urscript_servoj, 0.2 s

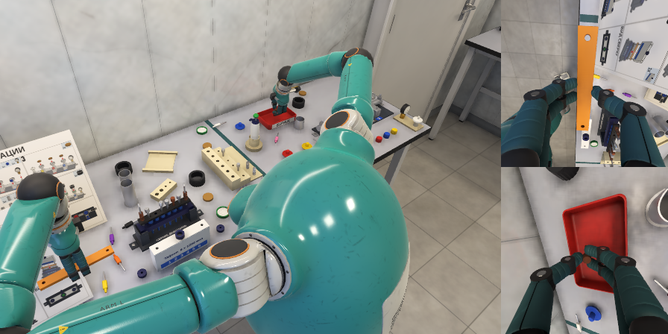R joints 66 95 -88 79 82 -41 -138, 458 -675 55, 31 -32 -90, -79 43 -43, 2, tips 0 -10 146, 12 8 147, -12 10 147. L joints 76 87 -57 116 -82 90 28, 402 323 194, 0 0 -100, 94 -34 0, 17, tips 0 17 145, 12 -16 146, -12 -16 147. Torso joints 474. Base. Camera -146 509 924, 38 -63 -67, -84 -55 4
servoj([1.1522, 1.6532, -1.5319, 1.3772, 1.4393, -0.7111, -2.4105]) # right
rq_move(251) # right
set_thumb([0.000, -0.010, 0.146]) # right
set_index([0.012, 0.008, 0.147]) # right
set_middle([-0.012, 0.010, 0.147]) # right
servoj([1.3186, 1.5133, -0.9922, 2.0252, -1.4287, 1.5772, 0.4946]) # left
rq_move(221) # left
set_thumb([0.000, 0.017, 0.145]) # left
set_index([0.012, -0.016, 0.146]) # left
set_middle([-0.012, -0.016, 0.147]) # left
set_torso([0.474])
set_base([0.000, 0.000, 0.0000])

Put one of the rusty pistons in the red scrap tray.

servoj([1.1527, 1.6539, -1.5317, 1.3783, 1.4389, -0.7121, -2.4101]) # right
rq_move(255) # right
set_thumb([0.000, -0.008, 0.145]) # right
set_index([0.012, 0.005, 0.146]) # right
set_middle([-0.012, 0.006, 0.146]) # right
rq_move(251) # left
set_thumb([0.000, 0.002, 0.139]) # left
set_index([0.012, -0.005, 0.142]) # left
set_middle([-0.012, -0.004, 0.142]) # left
